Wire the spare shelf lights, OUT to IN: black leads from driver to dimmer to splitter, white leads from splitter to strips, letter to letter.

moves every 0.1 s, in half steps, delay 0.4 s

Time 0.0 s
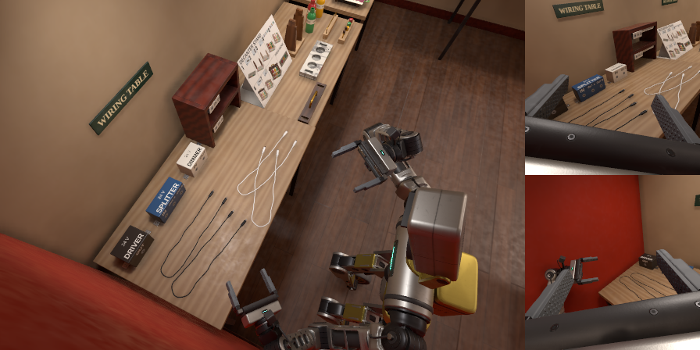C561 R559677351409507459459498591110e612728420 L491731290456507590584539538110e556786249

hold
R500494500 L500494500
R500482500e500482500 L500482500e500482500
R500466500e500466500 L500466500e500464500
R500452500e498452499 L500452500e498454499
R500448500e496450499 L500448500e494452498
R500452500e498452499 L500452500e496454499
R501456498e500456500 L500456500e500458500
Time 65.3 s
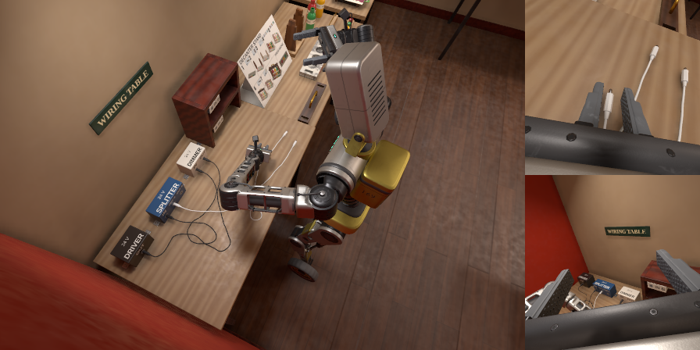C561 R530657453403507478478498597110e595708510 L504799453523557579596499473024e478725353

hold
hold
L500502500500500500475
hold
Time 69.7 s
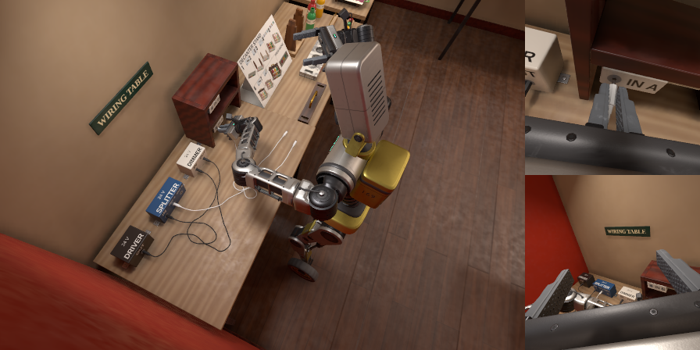C561 R530657453403507478478498597110e595708510 L451780464425557533540500592010e487726377

L462486502501496507500
L462486502
L465488501
L483492500502498505500
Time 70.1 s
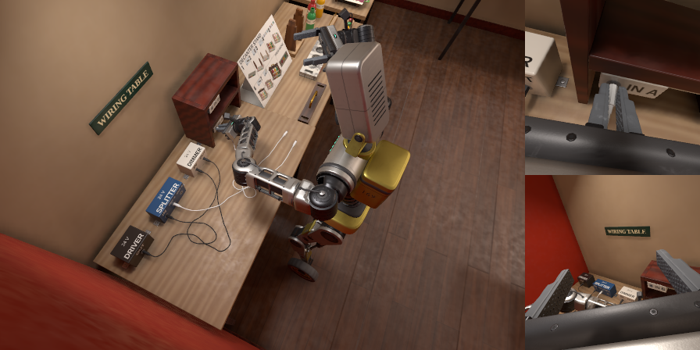C561 R530657453403507478478498598110e595708510 L449780465425557534541500591010e487726378

L501498498501500503500
L503500499
L503500499
L503500499
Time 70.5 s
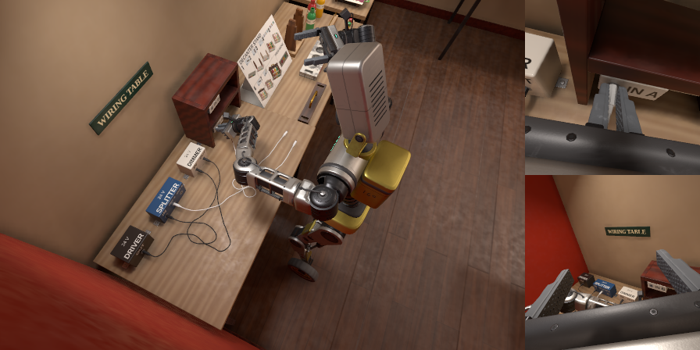C561 R530657452403507478478498598110e595708510 L449780465425557533541500591010e487726378

hold
L503500499500500500510
hold
hold
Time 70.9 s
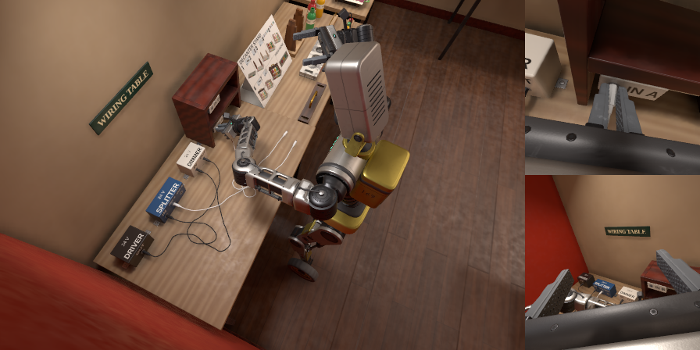C561 R530657453403507478478498597110e595708510 L449780465425557534541500591010e487726378

hold
L503498499
L519488495500504500500
L539476490501510498523
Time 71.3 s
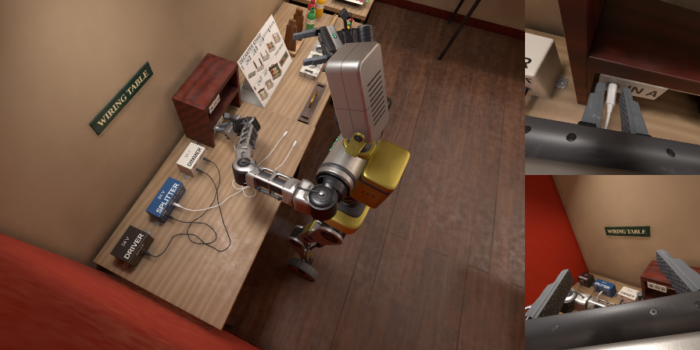C561 R530657453403507478478498597110e595708510 L449779465425556534541500591020e487726378

L554474489501520498500e477478467
L564478491500530500500e475474464
L573484495500536500500
L576488498500538500500
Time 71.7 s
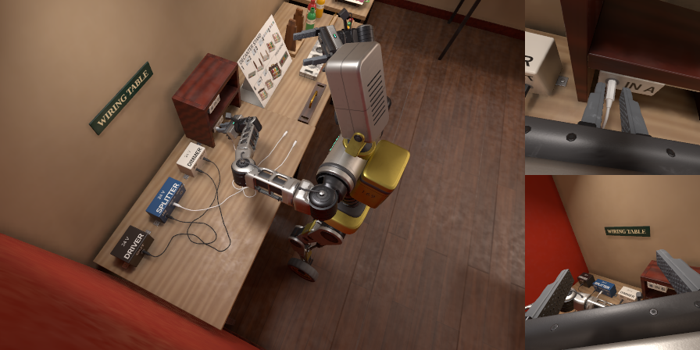C561 R530657453403507478478498597110e595708510 L452778464425557535543500590023e487725377

L576494498498538499500
L578498499500538500500
L580502500500538500500
L580506500500538500500
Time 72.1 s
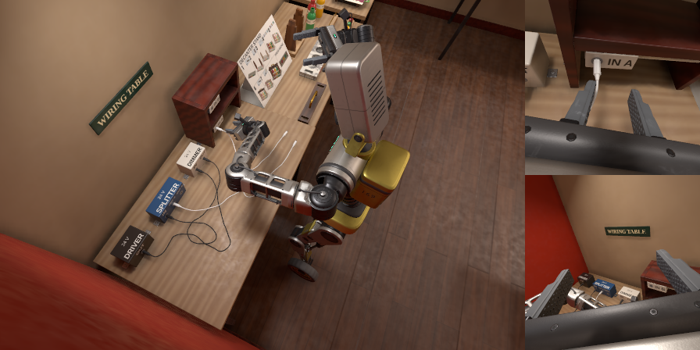C561 R530657453403507478478498597110e595708510 L466773463435557551562499579043e482721370

L579506501500538500500
L579508501500538500500
L579512501498538499500
L579514501498538499500
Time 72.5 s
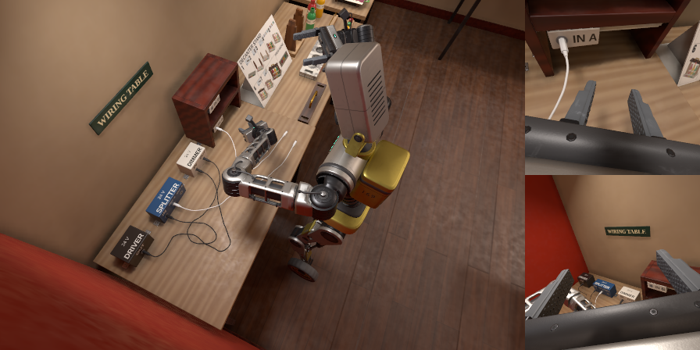C561 R530657453403507478478498597110e595708510 L483773462452557567581500559043e480719364

L580516500501538498500
L580516500501538498500
L577518501500538500500
L577520501500538500500
